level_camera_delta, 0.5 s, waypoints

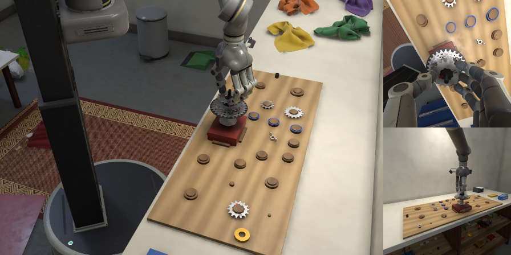R 119 744 1081, 1 100 0, 68 -1 -73, 48, tips 0 -35 176, 30 27 178, 0 37 178, -30 29 178. Base. Camera 924, 0 64 77, 100 1 0

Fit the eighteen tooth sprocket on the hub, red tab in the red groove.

R500507499500500500486t500512497i500497499m500492499r500495498 B500500500
